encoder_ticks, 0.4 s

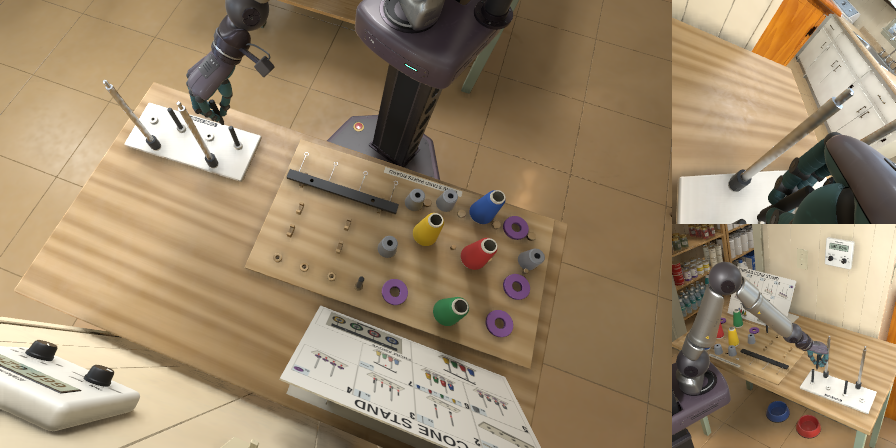R joints 33 26 13 115 12 -1 -21, 532 -160 153, 6 -2 -100, 96 -26 6, 2, tips 16 38 124, 21 54 126, 4 55 126, -13 49 122, -28 51 110. Torso joints 755. Base. Camera 764 361 871, -27 -20 -94, -65 76 2
2425,2349,2194,3357,2183,2033,1812,2,16,38,124,21,54,126,4,55,126,-13,49,122,-28,51,110,755,0,0,2048

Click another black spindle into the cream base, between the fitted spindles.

2458,2491,2179,3275,2172,1970,1813,0,17,52,119,20,45,122,5,50,123,-13,50,122,-28,51,110,755,0,0,2048
